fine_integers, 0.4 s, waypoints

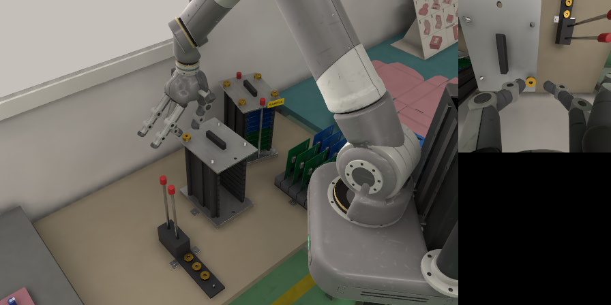R 488 -333 1067, 5 4 -100, 68 73 7, 33, tips 0 -29 176, 30 123 159, 0 27 178, -30 125 157. Base. Camera 265 623 1826, 8 -75 -66, -99 -12 1
48808,-33335,106748,11417,28921,940,3321,0,-2944,17603,3034,12284,15872,0,2707,17847,-3034,12455,15718,0,0,0

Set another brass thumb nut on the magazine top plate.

44751,-24760,107748,11419,28958,943,3356,0,-2986,17598,3034,12531,15631,0,2688,17843,-3034,12389,15678,1,0,-12
